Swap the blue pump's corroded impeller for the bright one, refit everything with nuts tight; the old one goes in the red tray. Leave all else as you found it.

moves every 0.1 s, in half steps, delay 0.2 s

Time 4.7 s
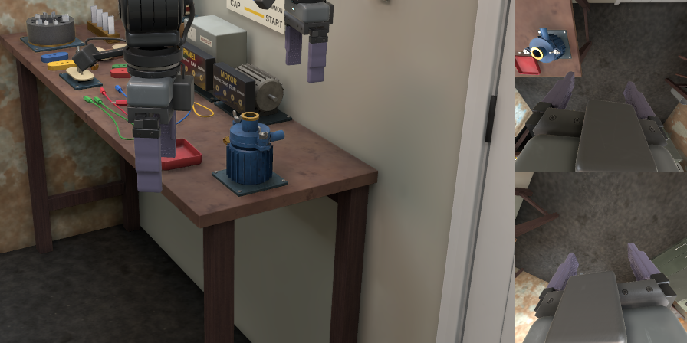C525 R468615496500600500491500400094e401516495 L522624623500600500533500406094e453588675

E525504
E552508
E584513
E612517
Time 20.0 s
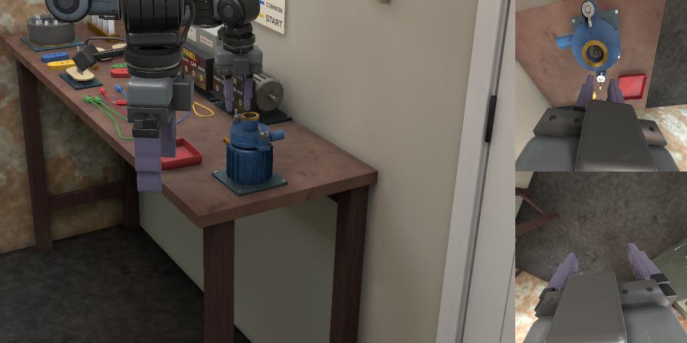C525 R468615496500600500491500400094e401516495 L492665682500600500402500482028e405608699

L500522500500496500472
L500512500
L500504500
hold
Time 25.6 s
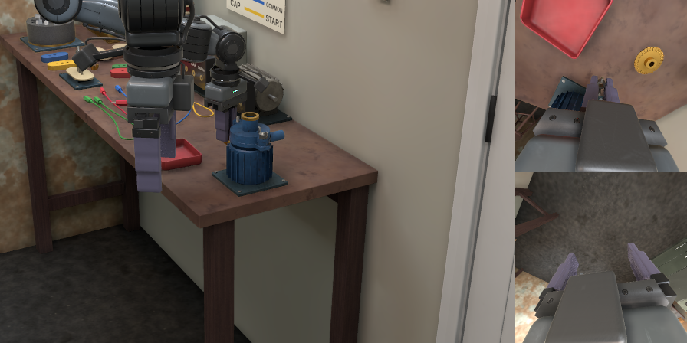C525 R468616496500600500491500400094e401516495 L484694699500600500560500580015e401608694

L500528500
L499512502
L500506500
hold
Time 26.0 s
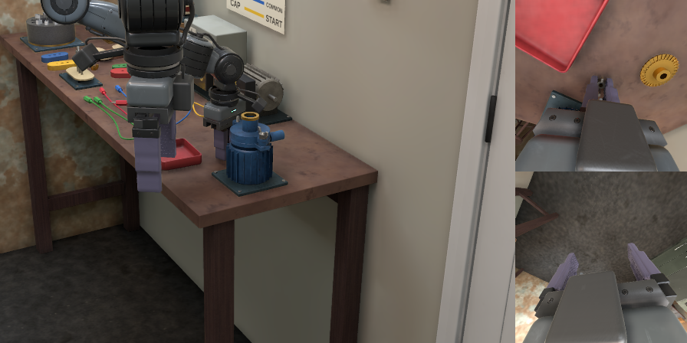C525 R468615496500600500491500400094e401516495 L484700700500600500561500579015e403608692

hold
L497504500
L497502500500500500513
hold
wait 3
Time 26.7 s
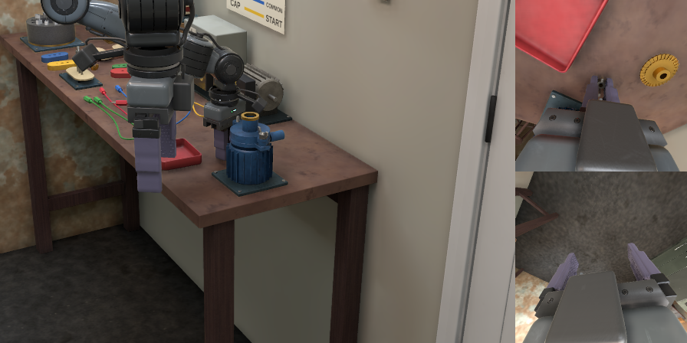C525 R468615496500600500491500400094e401516495 L484700700500600500561500579015e403608692

hold
L502494501
L502470501500502500500
L501442498500510500500
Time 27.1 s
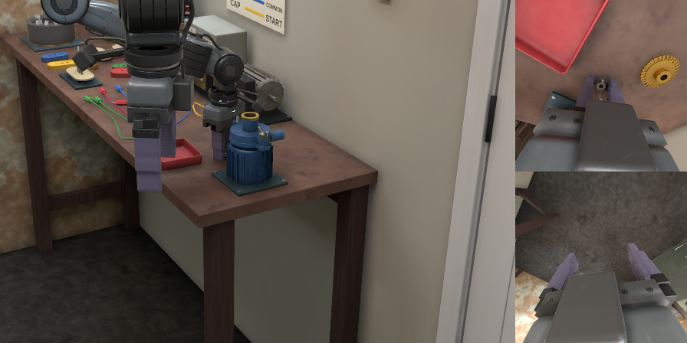C525 R468615496500600500491500400094e401516495 L484701700500600500561500579028e403608692

L503422492500542500500
L507414487500576500500
L508418486502596501500
L508424481500606500500
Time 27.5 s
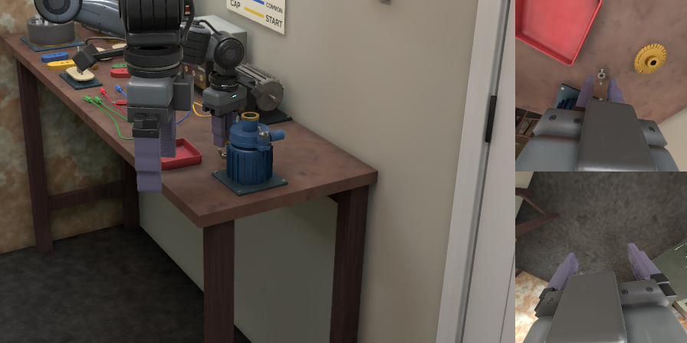C525 R468615496500600500491500400094e401516495 L485689699500600500572500570028e399608696

L510428480499610502500
L511432478499610502500
L514440473500610500500
L516450467500608500500
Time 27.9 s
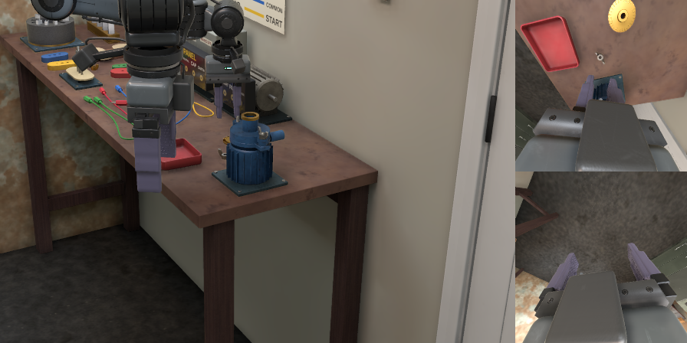C525 R468615496500600500491500400094e401516495 L487670695500600500599500488028e397608703

L521460461499608502500e532500466
L526466454499608502500e538500461
L527478446500608500500e543498464
L529488442500608500500
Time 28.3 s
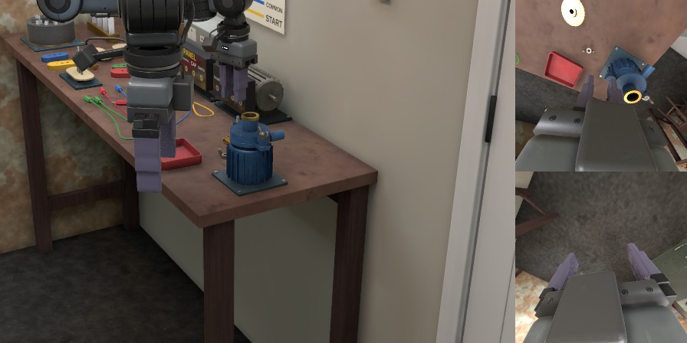C525 R468615496500600500491500400094e401516495 L491659687500600500557500418028e403608697

L533494437500608500500
L534498433500602500500
L535502431502576501500
L535506434500554500500
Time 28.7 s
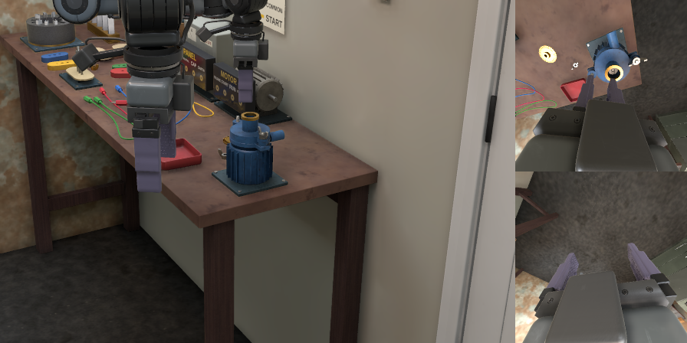C525 R468615496500600500491500400094e401516495 L497656675501600500487500401028e411608693

L526518450499566502500
L515530469499582502500
L507532483500564500500
L504530495500534500500
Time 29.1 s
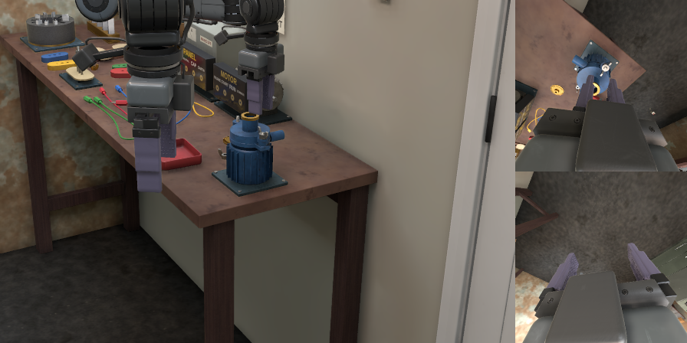C525 R468615496500600500491500400094e401516495 L504659662500600501436500423028e423606690

L500518500498512499500
L500504500498502499500
hold
hold
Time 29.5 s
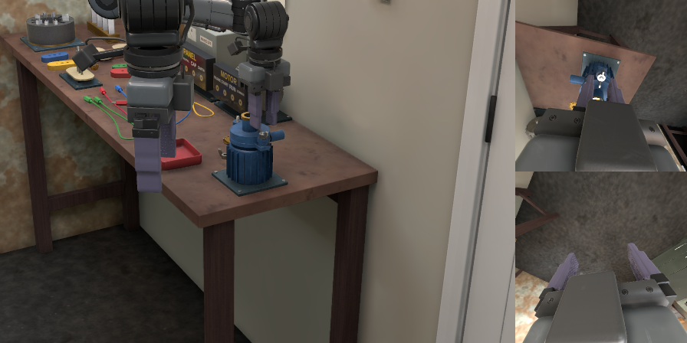C525 R468615496500600500491500400094e401516495 L505664660500600500415501448028e428605694

L500514500500502500500
L500526500500506500500
L502528501
L502524501500500500472
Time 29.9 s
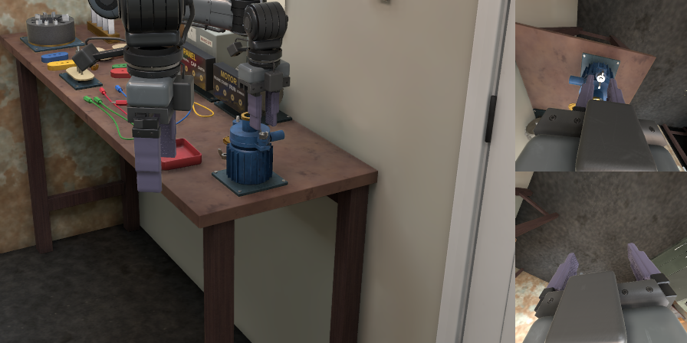C525 R468615496500600500491500400094e401516495 L505667659500600500414500449028e429605696

L500514500
hold
hold
hold
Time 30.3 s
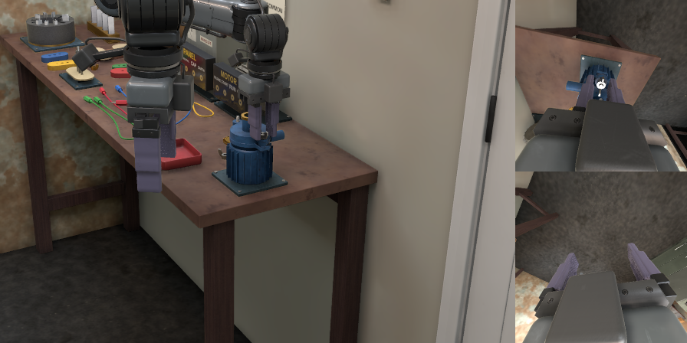C525 R468615496500600500491500400094e401516495 L505671659500600500414500450028e430605698

hold
hold
hold
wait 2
L502500501500494500500
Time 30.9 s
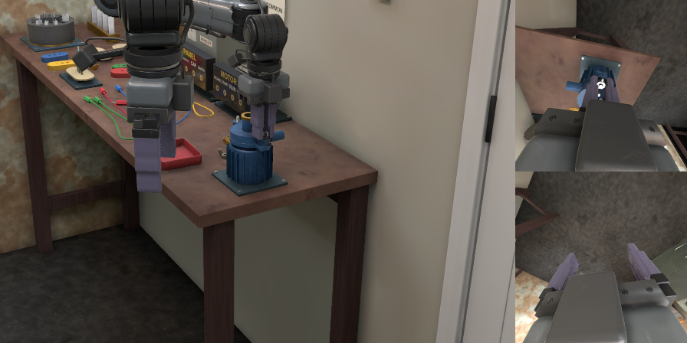C525 R468615496500600500491500400094e401516495 L505671659500600500414500450015e430605698

L502500501500458500500
L502500501500418500500
L500500500500400500500
L500500500500398500500
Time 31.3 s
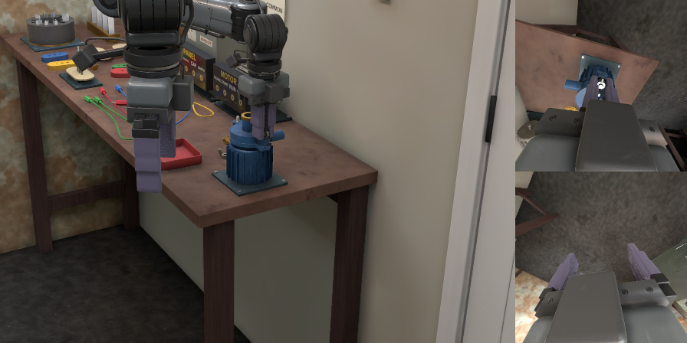C525 R468615496500600500491500400094e401516495 L505671659500600500427500432015e428605697

L500500500500400500500
L500500500500400500500
L500500500500398500500
L500500500500406500513
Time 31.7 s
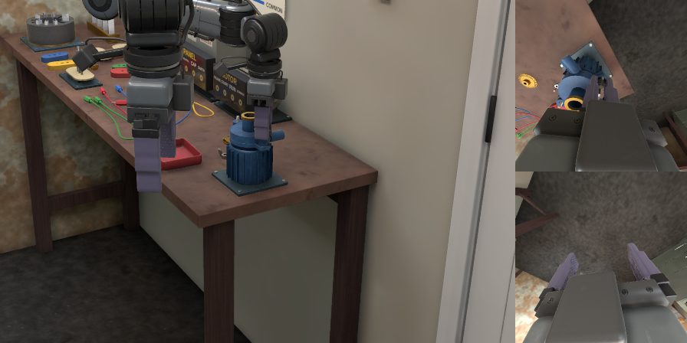C525 R468615496500600500491500400094e401516495 L505671659500600500497500400015e424606696

L500500500500444500500
L500500500500482500500
hold
hold
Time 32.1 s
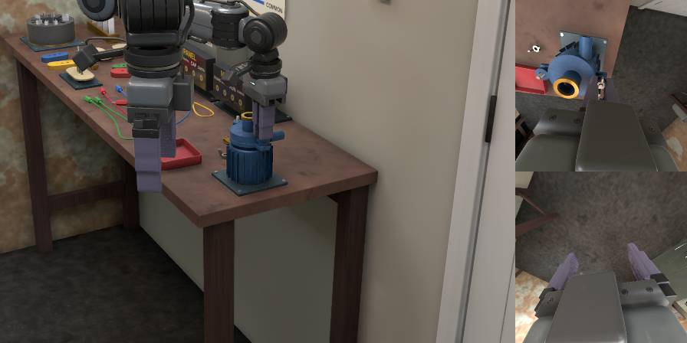C525 R468615496500600500491500400094e401516495 L505671659500600500550500413017e422606695

hold
L500496500
L501480498
L504466495
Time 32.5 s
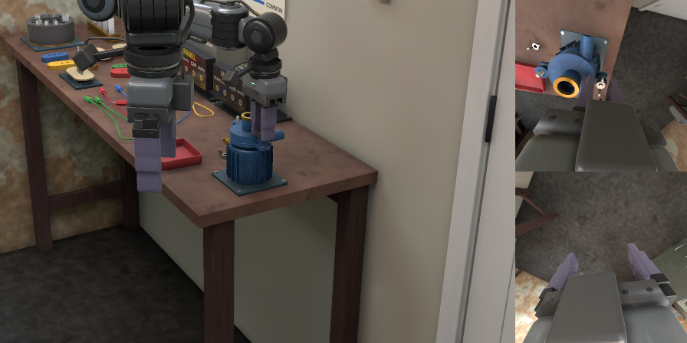C525 R468615496500600500491500400094e401516495 L505671659500600500550500413028e422606695

L510476483
L514490471500498500472
L511498478
hold
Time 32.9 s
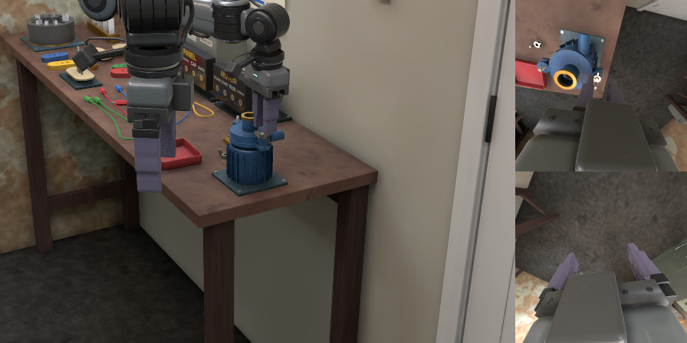C525 R468615496500600500491500400094e401516495 L507665656500600500550500413028e425606693

hold
hold
hold
hold
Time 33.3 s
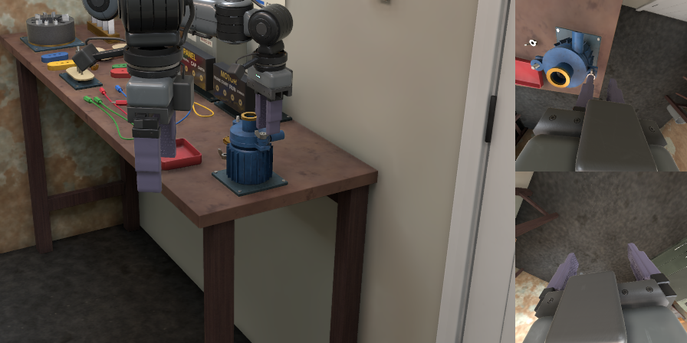C525 R468615496500600500491500400094e401516495 L507665655500600500550500414028e425606693

hold
hold
hold
L500516500
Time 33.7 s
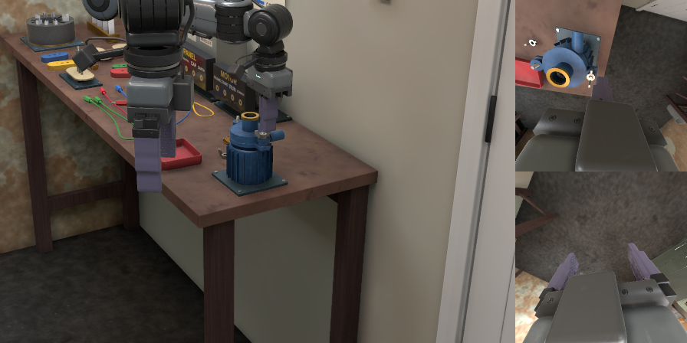C525 R468615496500600500491500400094e401516495 L507665655500600500550500414000e425606693

L502528501
L514520508500502500500
L525506516
L522500521
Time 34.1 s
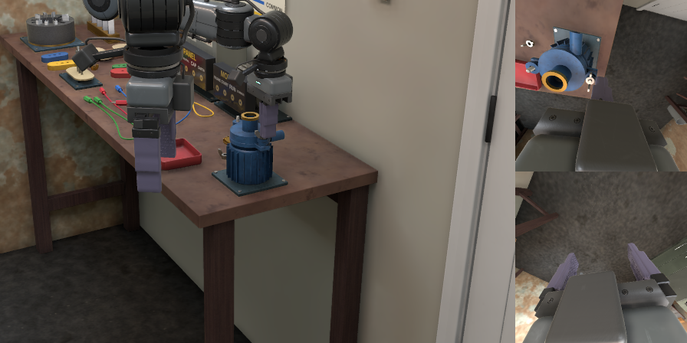C525 R468615496500600500491500400094e401516495 L508669656500600500550500413000e427605693

L508500526
L491500536
L479500539
L474500533
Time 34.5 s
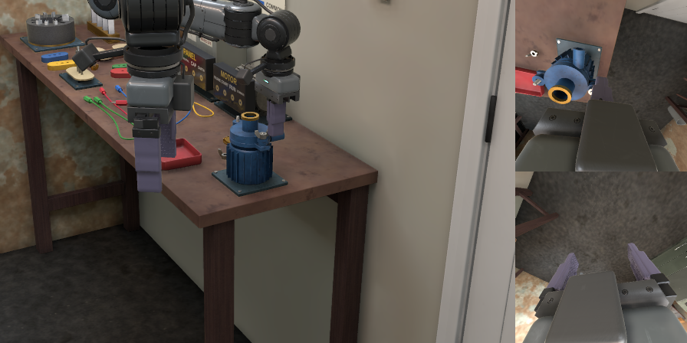C525 R468615496500600500491500400094e401516495 L511669661500600500549500413000e427605694

L471502516
L458500490
L447500471
L456502468
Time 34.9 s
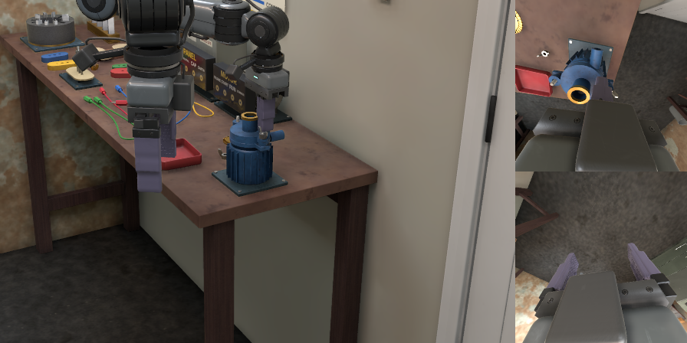C525 R468615496500600500491500400094e401516495 L505669665500600500550500413000e422607696

L482502470500500500500
L510498465
L522498456
L527498463
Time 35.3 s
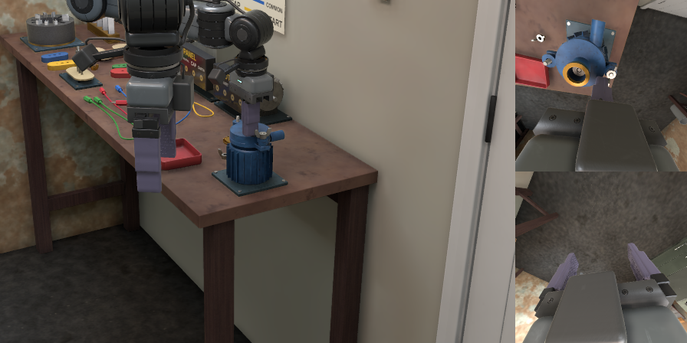C525 R468616496500600500491500400094e401516495 L499670659500600500550500413000e416608697

L530498482
L542500513
L553500529
L542498530
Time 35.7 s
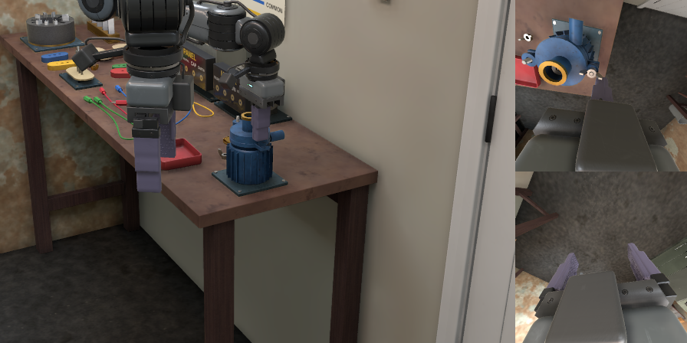C525 R468615496500600500491500400094e401516495 L504669653500600500549500413000e423606694

L516500529
L491502536
L478502544
L474502536
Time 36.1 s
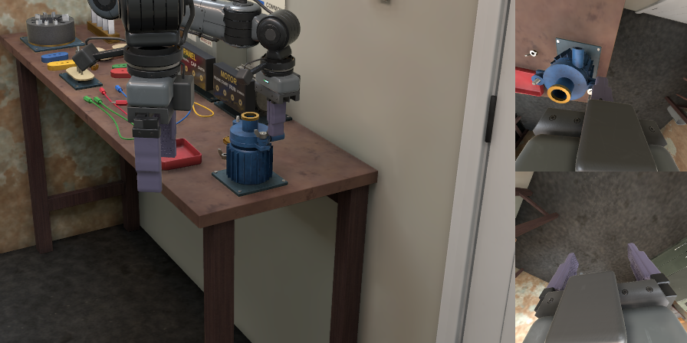C525 R468615496500600500491500400094e401516495 L511669660500600500549500413000e428605693

L469502515
L458500487
L447500471
L456502468
